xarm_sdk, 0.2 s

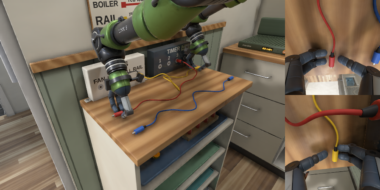R 513 -245 -1, 0 -4 -100, 100 -6 0, 21, tips 0 -19 128, 12 20 130, -12 20 131. L 448 243 0, 0 4 -100, -99 17 1, 24, tips 0 20 129, 12 -20 131, -12 -20 130. Base. Camera 45 464 332, 69 -53 -50, -63 -78 -4
right.set_servo_cartesian([513.2, -244.6, -0.7, -180.0, 2.4, 86.7])
right.set_gripper_position(144)
right.move_thumb(0.0, -18.6, 127.9)
right.move_index(11.5, 19.7, 130.0)
right.move_middle(-11.5, 20.0, 130.6)
left.set_servo_cartesian([448.2, 242.8, 0.1, 179.7, 2.3, -99.8])
left.set_gripper_position(159)
left.move_thumb(0.0, 20.4, 128.7)
left.move_index(11.5, -20.2, 130.6)
left.move_middle(-11.5, -20.3, 130.4)
base.move(0.0, 0.0, 0.0)

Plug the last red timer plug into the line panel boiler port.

right.set_servo_cartesian([510.6, -244.7, -5.5, -180.0, 2.5, 86.8])
right.set_gripper_position(184)
right.move_thumb(0.0, -23.2, 132.3)
right.move_index(11.5, 18.2, 131.0)
right.move_middle(-11.5, 17.9, 130.6)
left.set_servo_cartesian([448.8, 243.0, -3.4, 180.1, 2.4, -99.7])
left.set_gripper_position(157)
left.move_thumb(0.0, 19.6, 130.7)
left.move_index(11.5, -18.3, 130.7)
left.move_middle(-11.5, -18.2, 130.3)
